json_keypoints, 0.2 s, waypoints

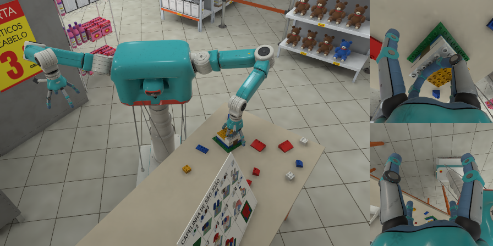R 324 -396 325, 0 1 -100, -70 71 0, 126, tips 0 -73 123, 72 0 123, 0 72 123, -72 0 123. L 357 410 63, 2 0 -100, 56 -83 1, 0, tips 0 5 106, 76 0 122, 0 -4 107, -77 0 122. Base. Camera 1345 169 1137, -71 -1 -70, 2 100 -3
{"right": {"points": [324.2, -396.8, 445.4, 375.7, -447.8, 325.0, 272.9, -344.0, 325.7], "thumb": [0.0, -72.6, 123.2], "index": [72.4, 0.0, 123.3], "middle": [0.0, 72.4, 123.3], "ring": [-72.4, 0.0, 123.3]}, "left": {"points": [354.9, 410.3, 183.4, 363.0, 402.1, 63.5, 351.7, 418.6, 63.3], "thumb": [0.0, 4.9, 106.5], "index": [75.6, 0.0, 121.8], "middle": [0.0, -3.8, 107.2], "ring": [-76.5, 0.0, 121.5]}, "base": [0.0, 0.0, 0.000]}

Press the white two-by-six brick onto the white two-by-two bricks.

{"right": {"points": [326.7, -394.0, 445.9, 377.8, -445.4, 325.5, 275.1, -341.6, 326.2], "index": [72.3, 0.0, 123.3], "middle": [0.0, 72.3, 123.3]}, "left": {"points": [351.8, 411.8, 168.3, 358.6, 403.8, 48.3, 347.1, 420.8, 48.3], "thumb": [0.0, -8.3, 97.6], "index": [75.5, 0.0, 121.6], "middle": [0.0, 17.7, 88.6], "ring": [-75.8, 0.0, 122.0]}, "base": [-0.2, 0.0, 0.000]}
